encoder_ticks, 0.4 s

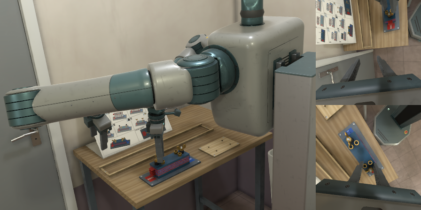R joints 80 15 -113 106 -108 68 -120, 487 -6 89, 1 0 -100, -60 80 0, 39. L joints 88 52 -106 122 -123 56 -20, 602 205 230, 41 -23 -88, -88 13 -45, 66. Torso joints 895. Base. Camera -474 940 864, 66 -66 -37, -73 -68 -9
2957,2214,759,3251,814,2825,681,39,3049,2645,838,3437,643,2687,1820,66,895,0,0,2048

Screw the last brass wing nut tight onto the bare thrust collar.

2958,2186,759,3216,831,2819,610,40,3049,2644,839,3437,643,2688,1820,66,895,0,0,2048
